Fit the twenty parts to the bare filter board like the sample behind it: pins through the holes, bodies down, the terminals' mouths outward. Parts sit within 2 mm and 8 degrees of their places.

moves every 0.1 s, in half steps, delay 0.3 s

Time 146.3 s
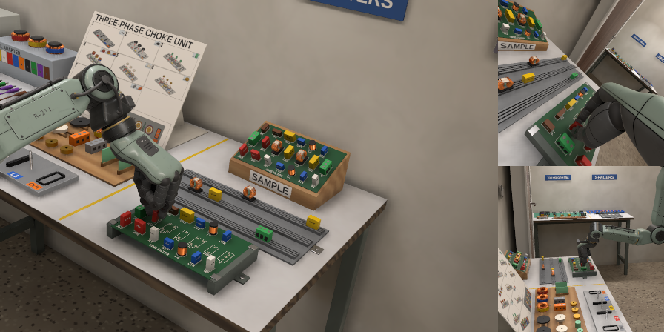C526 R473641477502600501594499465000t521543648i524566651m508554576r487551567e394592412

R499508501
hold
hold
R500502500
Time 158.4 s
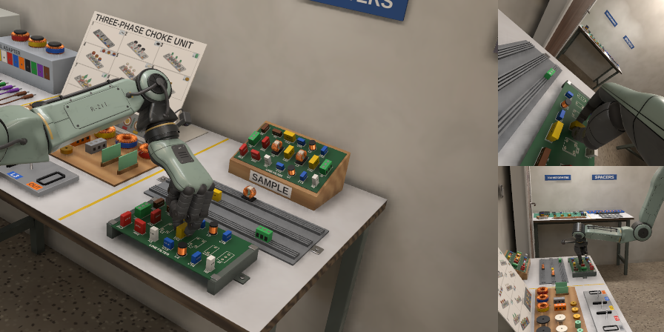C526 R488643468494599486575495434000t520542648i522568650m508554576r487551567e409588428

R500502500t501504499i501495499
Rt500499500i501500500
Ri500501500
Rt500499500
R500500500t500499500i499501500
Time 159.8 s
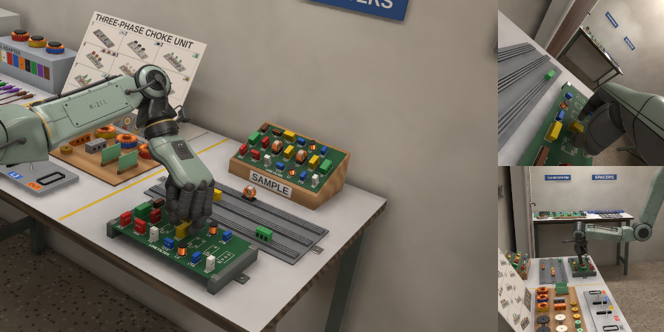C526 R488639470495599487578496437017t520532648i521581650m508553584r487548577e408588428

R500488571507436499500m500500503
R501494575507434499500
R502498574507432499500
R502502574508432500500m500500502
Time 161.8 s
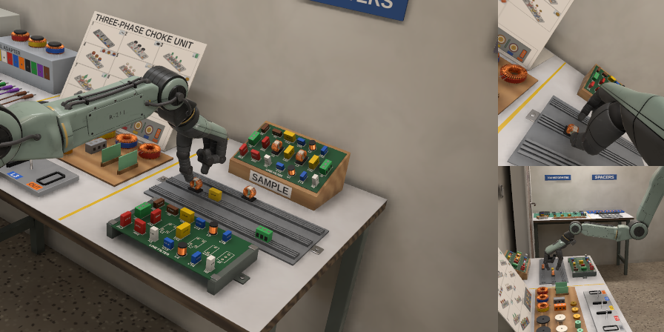C526 R490641521502600503564496577016t520532648i521581650m508552589r487548579e413586430

R500520500i500495500
R500514500t500503500i500495500
Rt499503500i500495500
R500502500t500503500i501494500
Rt500503500i501494500
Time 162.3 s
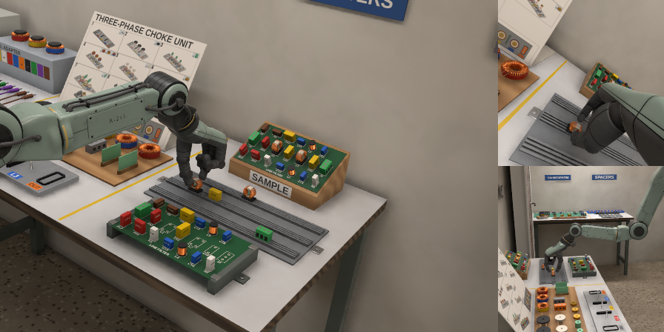C526 R489644520502600502564497577010t520535648i521577650m508552589r487548579e413586431

Rt500503500i501494500
Rt500504500i500499499
Rt500503499i500495498
Rt501509497i502489496m500500497r500500497
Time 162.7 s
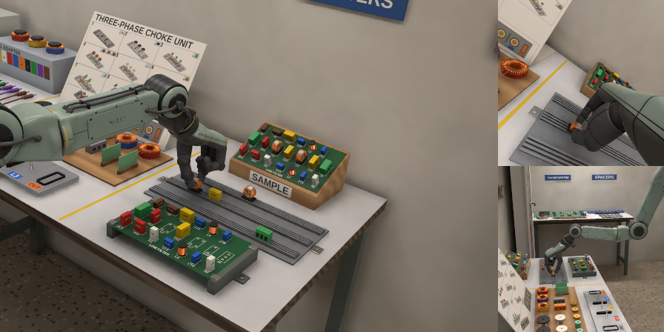C526 R489645520502600502564497577004t520538648i522571651m508552589r487548579e413586431

Rt502515495i503482494m500500496r500500496
R500492500t502517495i503482494
R499482496500504500500m500500496r500500497
R496470484500514500500m500500496r500500497
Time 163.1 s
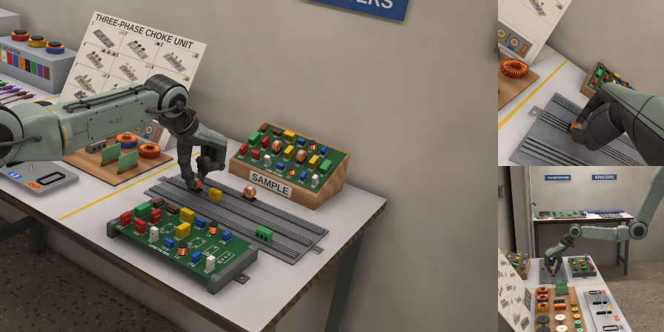C526 R489645520502600502564497577002t520539648i522569650m508552588r487548578e413586431

R493460469500528500500m500500496r500500497
R491462451500546500500m500500496r500501497
R487468439500560500500m500500496r500501497
R486474431499566499500
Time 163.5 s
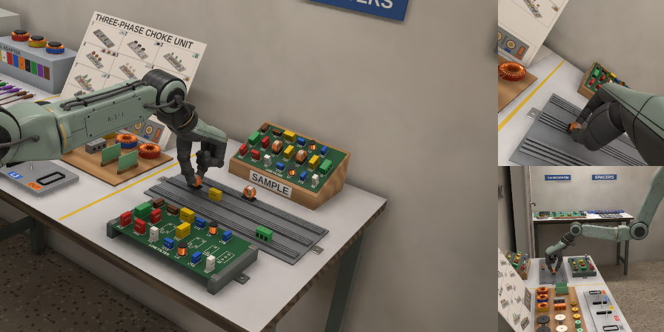C526 R489640518502600502570497571002t520539648i522568650m508553583r487548574e410587428

R485480430499568499500m500500497r500501497
R485486427499572499500
R485490421499576499500m500501497r500501498
R485494419497578500500
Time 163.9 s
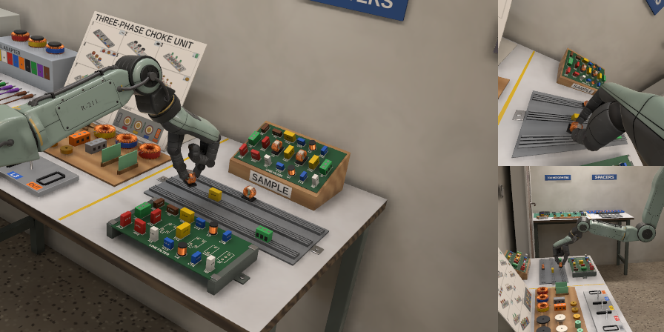C526 R486633504503600502594496533002t520539648i522568650m508553579r487549570e403590422

R484500420497580500500r500502499
R485506427497572500500
R489514437496562501500
R492520453496548501500
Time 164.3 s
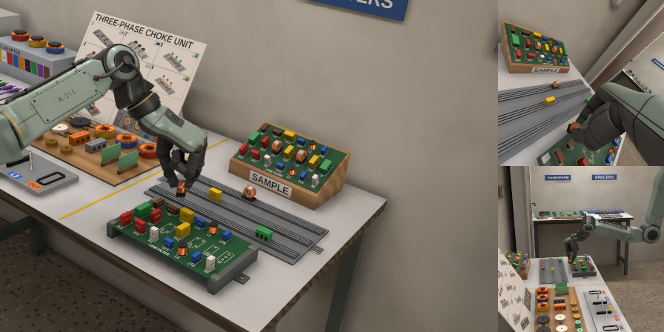C526 R483631486504600500597496476002t520539648i522568650m508554576r487551568e400591421

R494526467496532501500
R498524483497518500500
R499518496
R500510500
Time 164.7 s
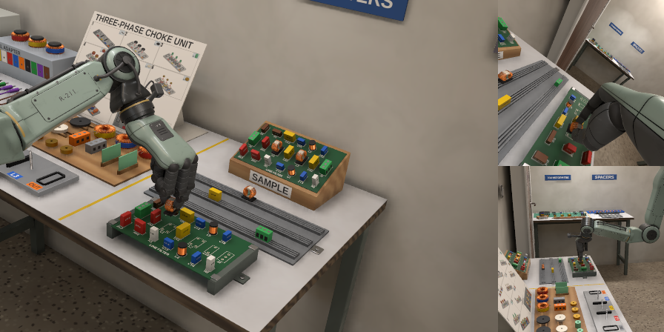C526 R480635474504600497578495438002t520539648i522568650m508554576r487552567e401590422

hold
hold
hold
hold
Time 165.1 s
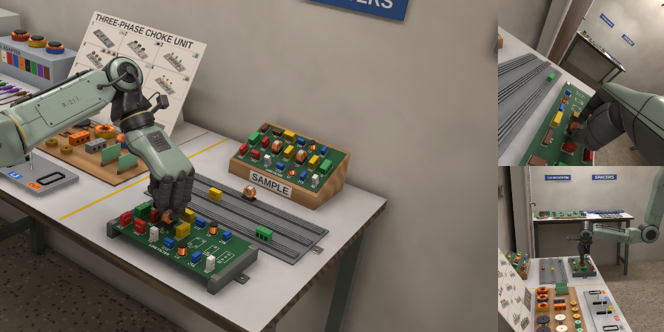C526 R480638472504600496575494434002t520539648i522568650m508554576r487552567e401590422

R501502499504500504500
R503506497507500507500
R503506497
R500508497501500501500
R499508499
R500506500
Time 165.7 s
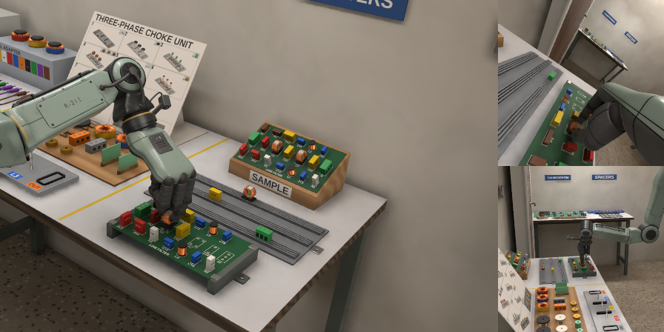C526 R480639472501600499575499434002t520539648i522568650m508554576r487552567e402590422

R500504500
hold
hold
R500502500t501509497i501492497
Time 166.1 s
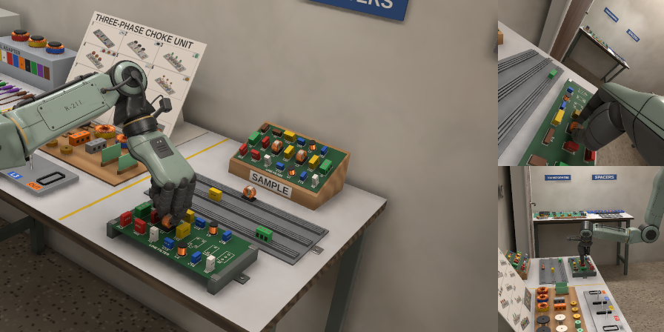C526 R480641472500600499575499434002t520540648i522568650m508554576r487552567e402590422

Rt500501500i500499500
Rt500499500i500501500
R500502500t500499500
Rt500499500i500501500
R500500500t500499500
Rt500496500i499504500
R500498500t500495499i499505499
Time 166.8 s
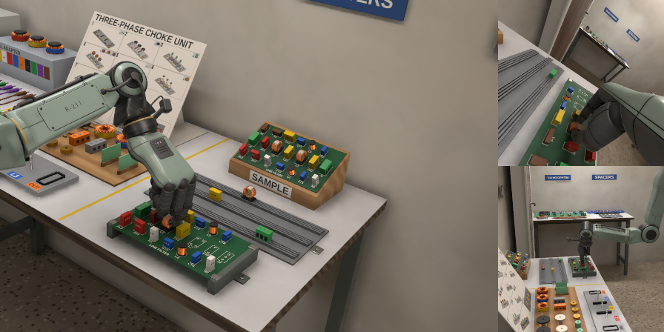C526 R480641472500600499575499434006t519537649i522570650m508554576r487552567e402590422

R500494500t500497500m500500501r500499501
R500488500t501500500i499504500m500499506r500498505
R500480500t501502501m500499505r500497508
R500472500m500499509r500497508
R500480500t500502500m500500505r500499506
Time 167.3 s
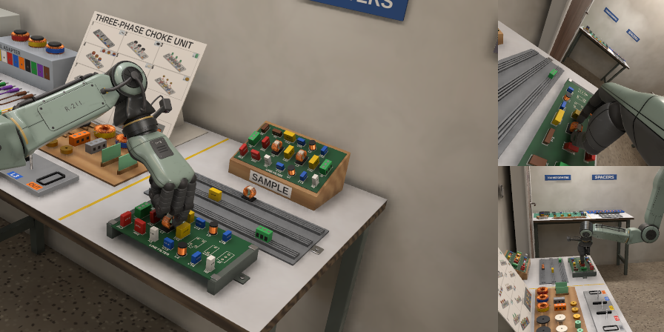C526 R480639472500600499575499434012t519533648i521575650m508553577r487551569e402590422

Rm500501505r500500504
Rm500500503r500500503
Rm500500503
R501500501500498500500t500498500i500502500m500500503
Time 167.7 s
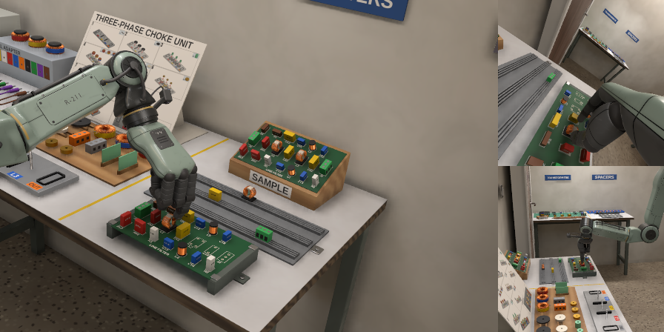C526 R480636472500600499575499434010t520536649i521577650m508553585r487549578e402590422

R507492507500492500500t500496500i500504500
R513484515500484500500m500500502
R524484529500472500500t500497500
R536488543500458500500
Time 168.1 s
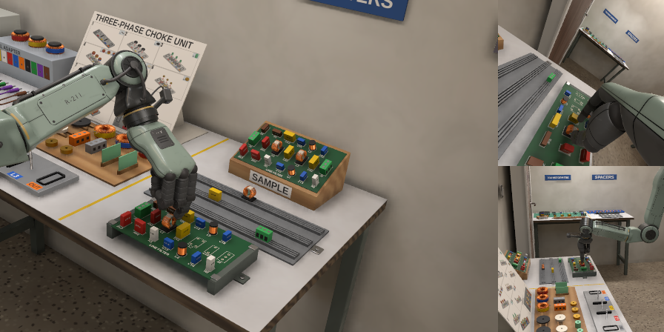C526 R481635473500600499577499436012t520534649i521579650m508553589r487548579e402590422

R549492553500444500500
R557496562500436497500
R558500566500432497500
R558504566501430499500
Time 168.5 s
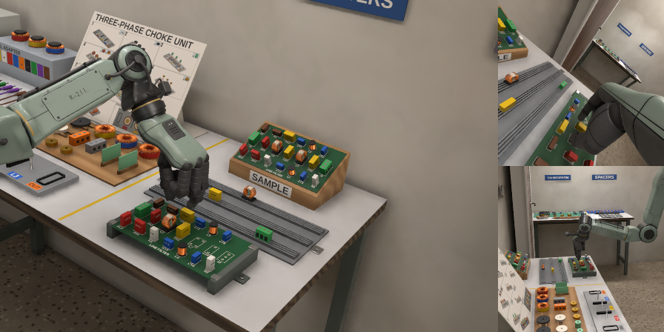C526 R487632480500600499591499457016t519532648i521581650m508552590r487548579e405589424

R559504565503432497500
R557508562503436497500
R555510561504438499500
R553512558504438499500
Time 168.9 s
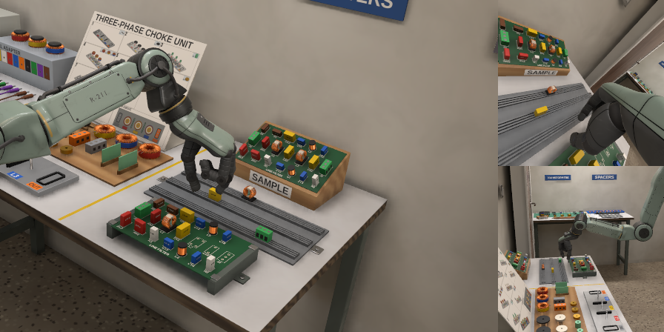C526 R502633496501600499599499515016t520532648i521581650m508552590r487548579e411587428

R550514555504442499500
R546516550504448499500
R536516540504458499500
R528518528503470497500
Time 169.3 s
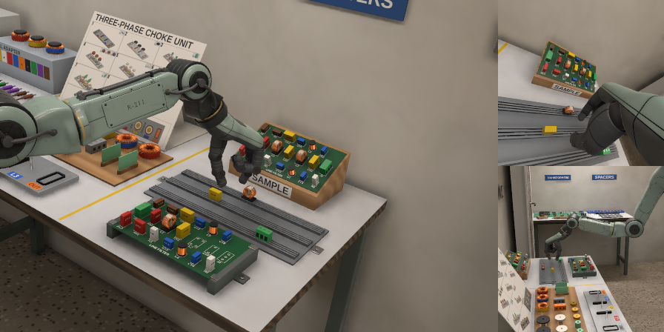C526 R512635508502600500585499553016t520532648i521581650m508552590r487548579e424582434

R516516518503482497500
R507514507503490500500
R501510501
hold
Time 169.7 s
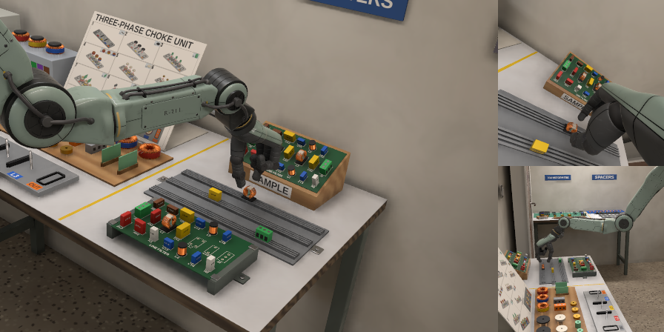C526 R520639517503600502565497576016t520532648i521581650m508552590r487548579e433576438

hold
hold
hold
R500512503t500502500i500498500
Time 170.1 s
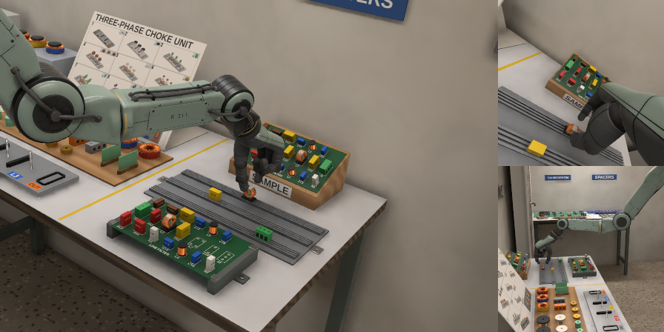C526 R520641517502600503564496577016t520532648i521581650m508552590r487548579e434576438

R500522503499500501500t500505500i500495500
R500520500i500495500
R500514500t500504500i500494500
Rt500504500i501494500
Ri501494500
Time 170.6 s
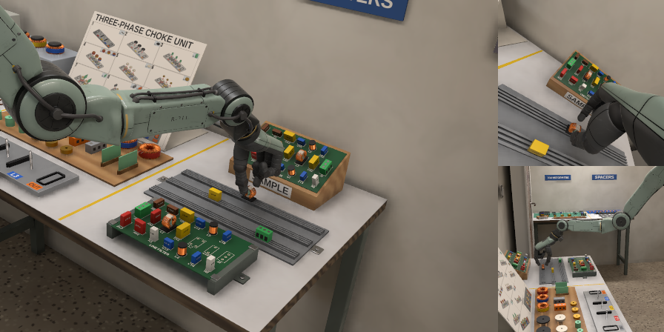C526 R520644517501600502564497577010t520536648i521576650m508552590r487548579e435575439

Rt500504500i501494500
Rt500504500i501494500
Rt500503499i500496499
Rt501510497i502490496m500500497r500500497
